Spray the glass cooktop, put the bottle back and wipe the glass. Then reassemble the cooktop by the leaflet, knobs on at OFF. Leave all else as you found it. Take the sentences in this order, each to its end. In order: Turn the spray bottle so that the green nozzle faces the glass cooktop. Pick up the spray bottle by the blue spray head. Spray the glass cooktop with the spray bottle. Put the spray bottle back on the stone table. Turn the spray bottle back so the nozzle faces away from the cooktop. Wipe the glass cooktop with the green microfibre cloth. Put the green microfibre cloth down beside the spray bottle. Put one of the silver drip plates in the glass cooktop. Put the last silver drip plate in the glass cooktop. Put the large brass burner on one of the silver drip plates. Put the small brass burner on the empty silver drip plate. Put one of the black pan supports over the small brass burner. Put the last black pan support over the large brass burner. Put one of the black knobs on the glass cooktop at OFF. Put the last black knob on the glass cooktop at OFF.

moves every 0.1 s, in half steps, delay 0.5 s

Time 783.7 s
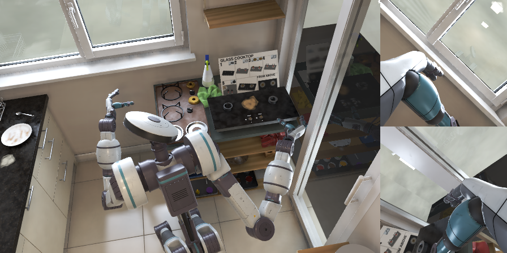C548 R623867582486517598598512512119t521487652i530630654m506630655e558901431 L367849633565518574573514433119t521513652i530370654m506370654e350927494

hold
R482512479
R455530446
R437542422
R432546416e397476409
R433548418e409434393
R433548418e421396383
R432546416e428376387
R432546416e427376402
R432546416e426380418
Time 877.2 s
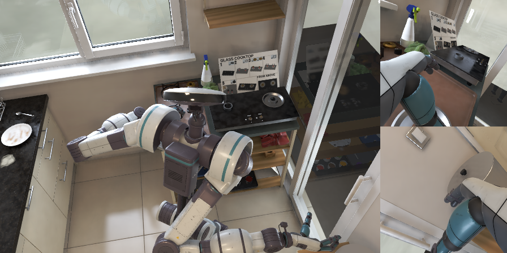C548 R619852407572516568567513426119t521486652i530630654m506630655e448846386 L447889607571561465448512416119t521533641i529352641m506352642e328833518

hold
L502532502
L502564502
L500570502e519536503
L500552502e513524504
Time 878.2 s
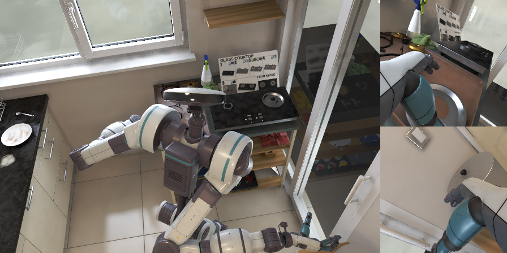C548 R619852407572516568566512426119t521486652i530630654m506630655e448846386 L440903605572561466449512415119t521533641i529352641m506352642e331840510

Lt497499500i500502501m500501501
Lt497495503i500505504m500505504
Lt498491505i500508506m500508506
Lt498488507i501510507m500510507
Li501511507m500511507
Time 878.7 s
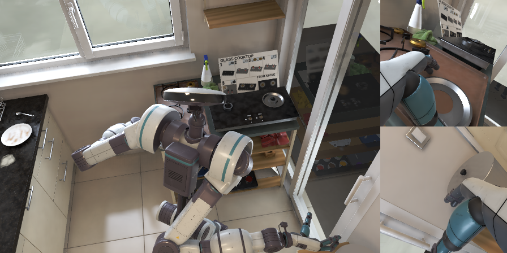C548 R619852407572517568566513426119t521486652i530630654m506630655e448846386 L440908605571561465448511415119t524533641i529352641m506352642e333843511

Lt496492504i500511506m500512506
Lt495493503i500505503m499507503
Lt495503497i500505502m499501499
Lt495499499i500501500m499503500
L502500498t495495501i500503501m499505501
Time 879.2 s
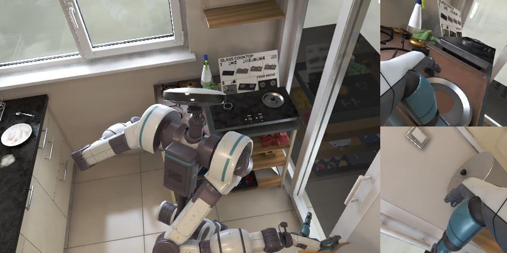C548 R619852407572516568566513426119t521486652i530630654m506630655e448846386 L440908605571562465448511415119t526527645i530362649m506359649e333843511

L500492498t495494502
L500484498t496494502
L500474500t498494502i500503501m500507502
L502456502t501495502m500509502
L502444500t501496501m500509502e482466503
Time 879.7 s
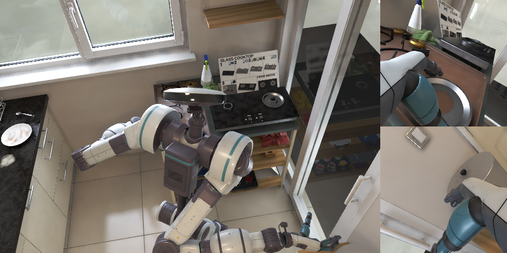C548 R619852407572517568566513426119t521486652i530630654m506630655e448846386 L440908605571561465449511415119t526526645i530371653m507363651e333843511

L500460500
hold
hold
L500500500
L505498503500502498500
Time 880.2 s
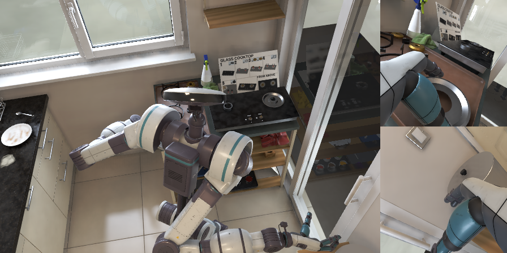C548 R619851407572516568566512426119t521486652i530630654m506630655e448846386 L440901605571562466449512415119t524522647i530374655m505362652e331840510

L534484521500508498500
L563468541499514496500
L582460556499516496500e518500613
L582462556499516496500e524500614
L577462551501516494500e525492609
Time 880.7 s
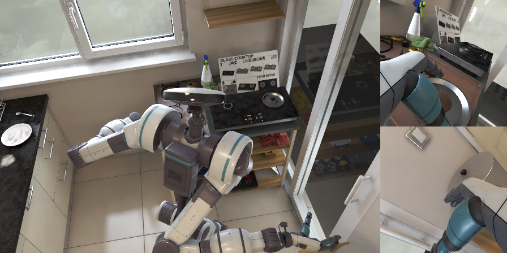C548 R619852407572516568566513426119t521486652i530630654m506630655e448846386 L441897605571561465448512415119t525522646i530374655m505362652e330837511

L570466546501514494500e530494599
L567472542501514496500
L565480540499512496500
L565486542499512496500e556544558
L568490544501512496500e576576543
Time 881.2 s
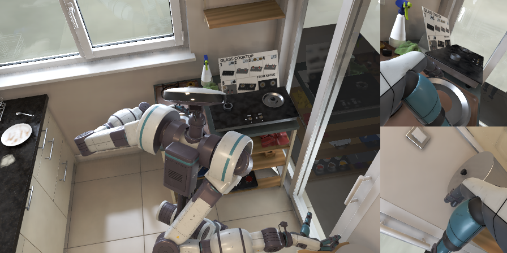C548 R619852407572517568566512426119t521486652i530630654m506630655e448846386 L458889616568558456438513422119t525522646i530375655m505362652e333838532

L572494545501512496500e595598536
L576496547499514496500e604588542
L581492550499516496500
L581484552501516494500
L578484548501516494500t498497501m501508502
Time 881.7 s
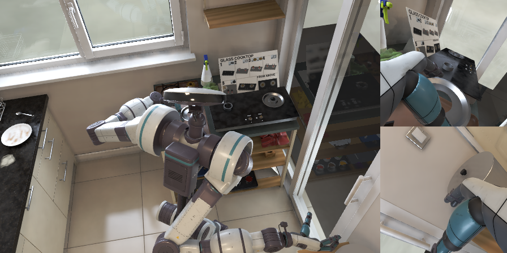C548 R619852407572516568566512426119t521486652i530630654m506630655e448846386 L475883627564556447429516431119t525522646i530375655m505362652e344842554

L574478545501516496500
L570472544501516496500
L568470544501516496500
L570470544501516496500
L556476534501512496500
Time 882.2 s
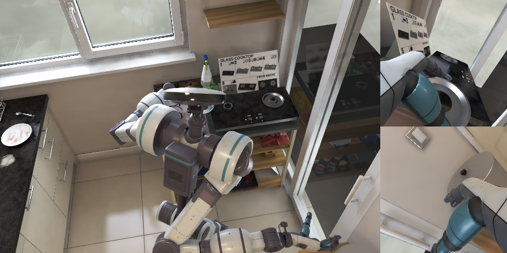C548 R619852407572517567566512426119t521486652i530630654m506630655e448846386 L497880640558552437420520443119t525522646i530375655m505362652e376862571

L529488516500506498500
L505498503
hold
hold
hold
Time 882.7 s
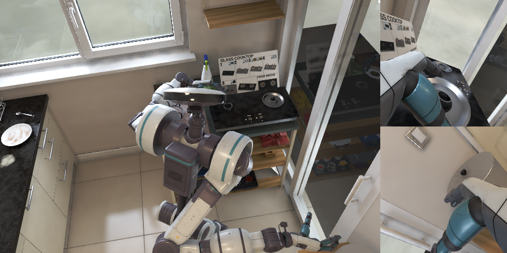C548 R619852407572516567566512426119t521486652i530630654m506630655e448846386 L513873650551550430414523455119t524523646i530375655m505362652e396862585

hold
L500502502
hold
hold
hold
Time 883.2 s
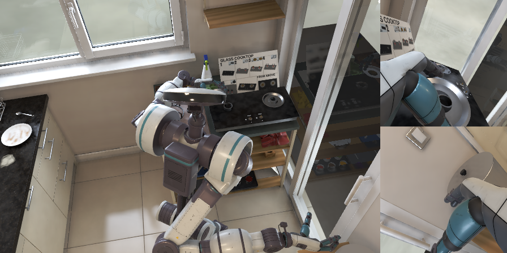C548 R619852407572516568566513426119t521486652i530630654m506630655e448846386 L515872651550550429413524456119t524523646i530375655m505362652e401861588

hold
L521512491
L539524480e515512496
L553532474t500496501e521516495
L551530476
L551530476
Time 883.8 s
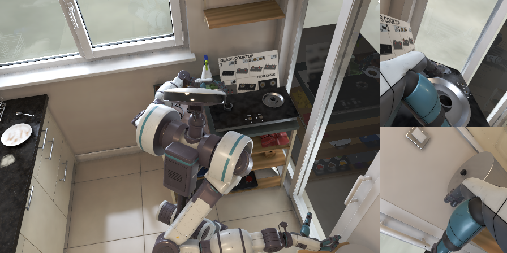C548 R619852407572516568566513426119t521486652i530630654m506630655e448846386 L515873651550550429414524456119t524523646i530375655m505362652e401861588

L547528476
L536522482
L521516491
L512514496
L510512498
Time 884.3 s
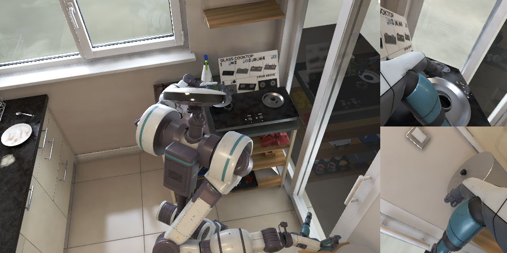C548 R619852407572517568566513426119t521486652i530630654m506630655e448846386 L526879646550550429413524456119t525522646i530375655m505362652e407865587

L508510499
L508508499
L508508499
L510508498498500502500
L510510498501500508500
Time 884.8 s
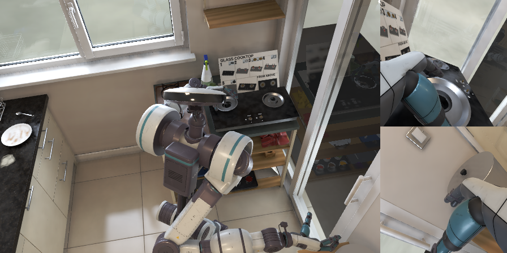C548 R619852407572516568566513426119t521486652i530630654m506630655e448846386 L532884643550550429413524456119t525522646i530375655m505362652e411868585

L508510499502500514500
hold
L502502500503500504500
hold
hold
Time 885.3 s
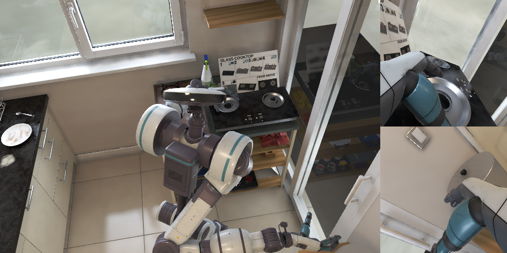C548 R619852407572516568566513426119t521486652i530630654m506630655e448846386 L535886643550550429413523456119t525522646i530375655m505362652e413868585

L502504500501500504500
L502510500501500508500
L500512502502500510500
L500514500501500508500t498496501m500506501
L500510500t499499500m500502500
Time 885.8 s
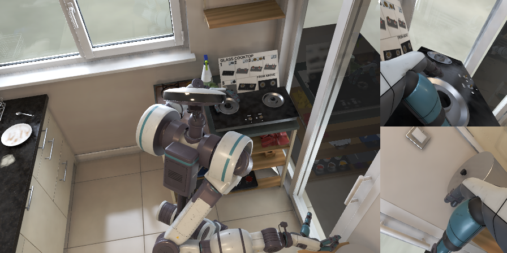C548 R619852407572516568566512426119t521486652i530630654m506630655e448846386 L535888643546554430412518456119t525523646i530375655m505363652e413867587

Lt499501500m500499500
Li500499500
Lt498501499m500499499
Lt496501499i500498500
Lt504504497i500497499m499497497
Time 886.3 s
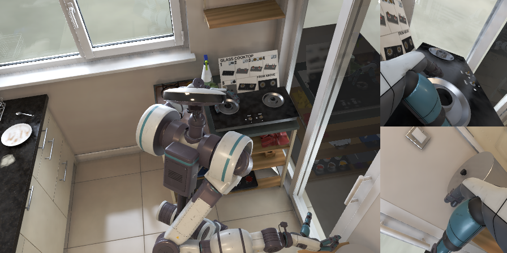C548 R619852407572516568566513426119t521486652i530630654m506630655e448846386 L535890643543557430411513456119t527523646i530375655m505363652e412865588

Lt496508495i500490495m499493494
Lt493512492i500484492m499490491
Lt493509493i500482489m500491492
Lt496503497i500485490m500497497
L500500500t497501498i500489491
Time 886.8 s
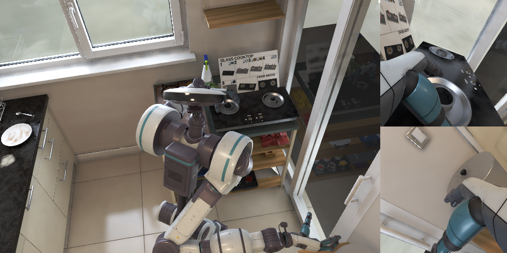C548 R619852407572517568566513426119t521486652i530630654m506630655e448846386 L535891643542557430411512456119t528525645i530373655m506361651e413866588

Li500497496
Lt497500500i500500499
hold
hold
L491472506503496504500t499500500i500503503m500503503
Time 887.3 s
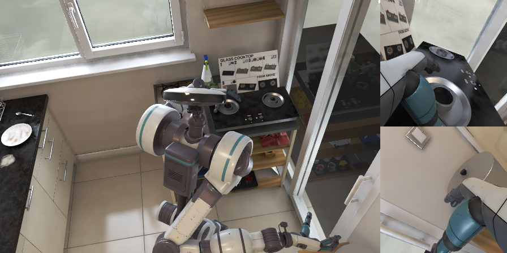C548 R619852407572516568566513426119t521486652i530630654m506630655e448846386 L535891643543557430411512456119t523538637i530355645m505350641e412866588

L480446513504488510500t500500499i500507505m500507505e453472511
L463452524506480515500t501500500i500510507m500510507e433462511
L450482528507474519500i500511507m500511507
L444496531509470521500i500511507m500511507
L446496531512468522500i500511506m500511505
L452496528515470520500i500511504m500511503
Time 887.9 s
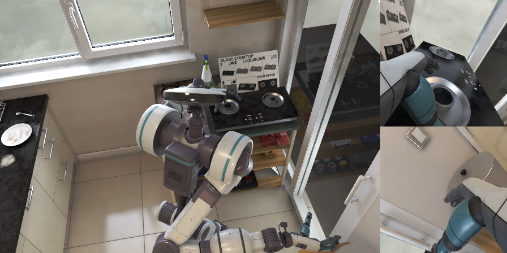C548 R619852407572517568566513426119t521486652i530630654m506630655e448846386 L534887644543559431412511454119t520538637i530353643m505353644e408863589

L456496527517470520500i500511502m500511501
L457498525521470519500i500510501m500510500
L459498523523472517500i500509500m500509500
L461498520523472517500t500496504i500499500m500499500
L463498520523472517500t500499502i500498500m500501500
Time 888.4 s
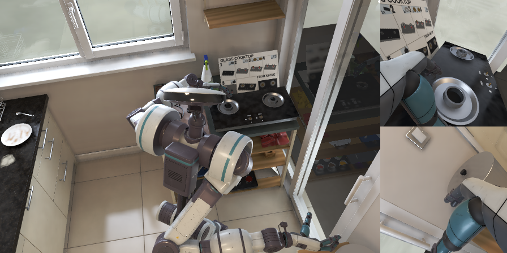C548 R619851407572516568567512426119t521486652i530630654m506630655e448846386 L521883652546572448425500434119t521538637i530371654m506370654e389853589

L463498520523472517500t500496503i500501499m500503500
L463498520523472519500t500493504i500503500
L465500520523472519500t500490506i500503500
L465500520523472519500t500492505i500502500
L465500522523472519500t500495503
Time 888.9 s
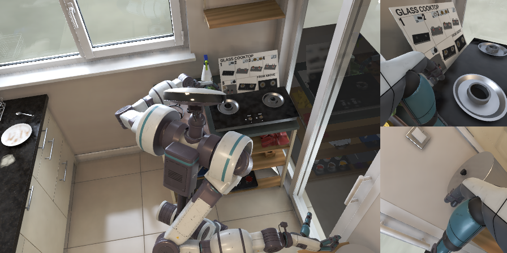C548 R619852407572516568566513426119t521486652i530630654m506630655e448846386 L511883659544586475445504417119t521536639i530381655m506381655e376846586

L465500522523470519500t500501501i500499500
L465504522521470519500t500508495i500501500m500502500
L465506522519472517500t500510493i500500499m500500499
L465508524513472518500t500503497
L465514524505472517500t500495502i500499500m500499500
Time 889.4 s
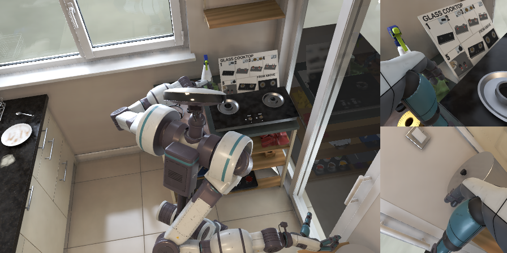C548 R619852407572516568566513426119t521486652i530630654m506630655e448846386 L500883666533594504466515407119t521526645i530385655m506385655e373848583

L468520525496472515500t500491505
L466526528488472512500t500493504
L468532527477472510500t500496503
L466534530473474508500t500498501e539502526
L468536529471474507500t500504499i500501500m500501500
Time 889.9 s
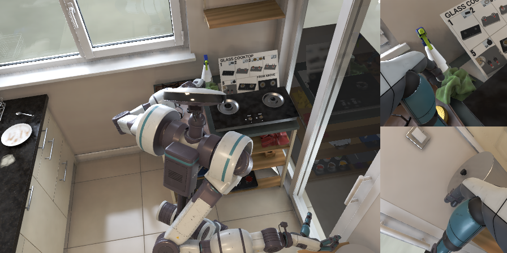C548 R619852407572516568566513426119t521486652i530630654m506630655e448846386 L490884673515596525488527404119t521532641i530386654m506385654e377854581

L468532527471476507500t500508495i500504500m500502500
L480520515480484503500t500508495i500501500m501500500
Lt500501498i500499500m500499500
Lt500494503
L500498500t500490506
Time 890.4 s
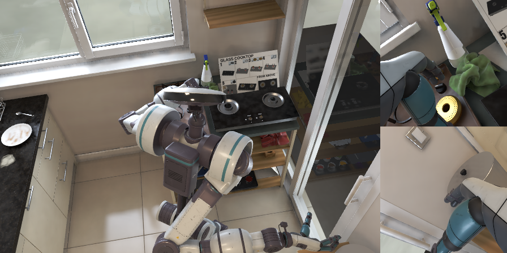C548 R619852407572517568566513426119t521486652i530630654m506630655e448846386 L482890679503599513507513401118t521523646i530385655m506385654e384856584

Lt500492505
Lt500497502
hold
hold
hold
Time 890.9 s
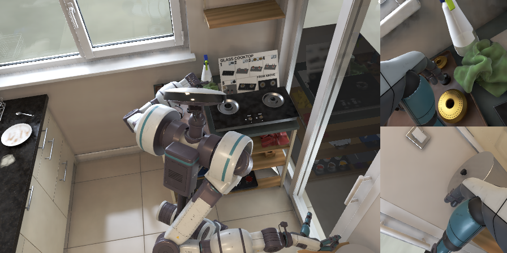C548 R619852407572516568566513426119t521486652i530630654m506630655e448846386 L477895682501600500519500402119t521527644i530386655m506385654e389856587

hold
Lt500499500
hold
hold
hold
hold
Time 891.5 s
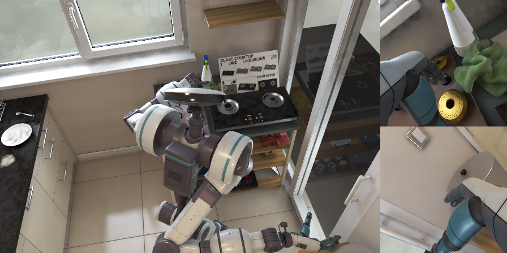C548 R619852407572516568566513426119t521486652i530630654m506630655e448846386 L477895682500600500519500402115t521521647i530386655m506385654e389856587

Lt500505498i500501500m500501500
Lt500508495i500503500m500502500
Lt500508495i500499500m501500500
Lt500501499m500499500
Lt500495503i500498500
Lt500491506
Lt500495503
Lt500499501
Lt500501499
L500508498
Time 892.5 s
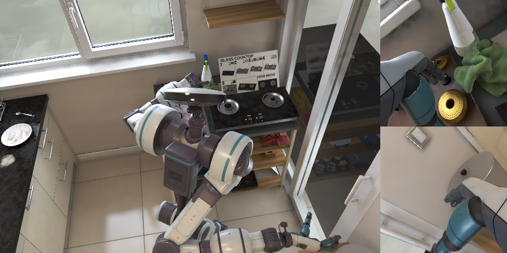C548 R619852407572516568566513426119t521486652i530630654m506630655e448846386 L477895682500600500519500402119t522528644i530385655m506386654e389856587

L499530494
L497548492t500499500
L497546494
L500532498t500500501
L502526498
L500524498t500501500
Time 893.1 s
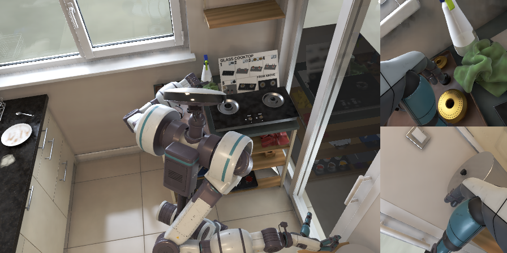C548 R619852407572516568566513426119t521486652i530630654m506630655e448846386 L477896682500600500519500402116t522522647i530385655m506385654e389856587

hold
Lt500497501
L500500500t500499500i500501500m500501500
Li500504500m500504500
Lt500498501i500508500m500508500
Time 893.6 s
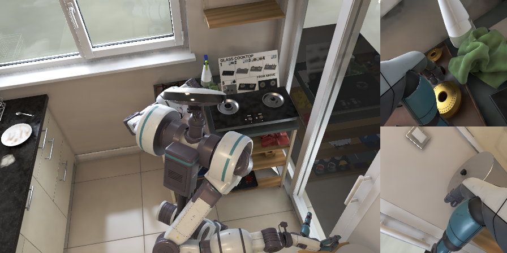C548 R619852407572516568566512426119t521486652i530630654m506630655e448846386 L477906680500600500519500402115t522521648i530385655m506385654e389860584

Lt499500500i500510500m500510500
Lt500501500i500510500m500510500
Lt500499501i500499500m500505500
Lt500494503i500497500m500504500
Lt500491504m500502500
Lt500490503m500501500
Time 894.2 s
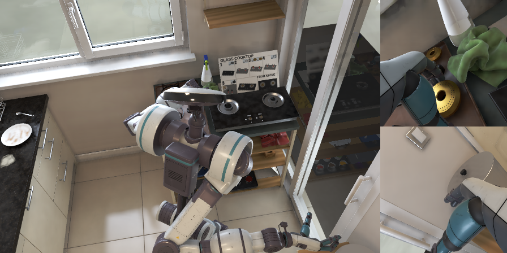C548 R619852407572516568566513426119t521486652i530630654m506630655e448846386 L477907681500600500519500402107t522519649i530392655m506391654e390860584

Lt500489502m500499500
Lt500491501
Lt500492500
Lt500491500
Lt500490500
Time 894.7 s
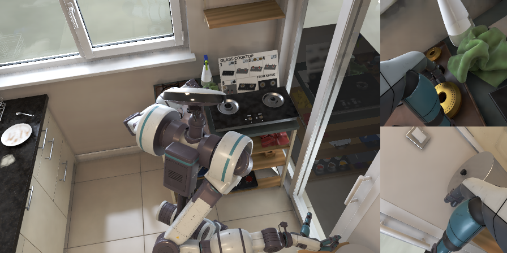C548 R619852407572516568566513426119t521486652i530630654m506630655e448846386 L477907681500600500519500402095t521512652i530393655m506399654e390860584

Lt500490500
Lt500499500i500501500m500501500
Lt500496500i500505500m500504499
Lt500491501i500508500m500507499
Lt500488501i500508500
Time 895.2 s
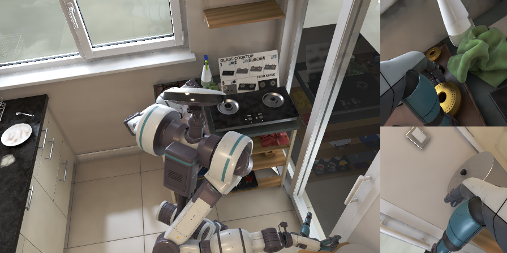C548 R619852407572516568566513426119t521486652i530630654m506630655e448846386 L477907680500600500519500402081t521496653i530393655m506398654e390860584

Lt500486500i500509499m500509499
hold
L500484500
L500462500t500485500i500507500m501507499e496484511
L500446502e494478515
L500444500
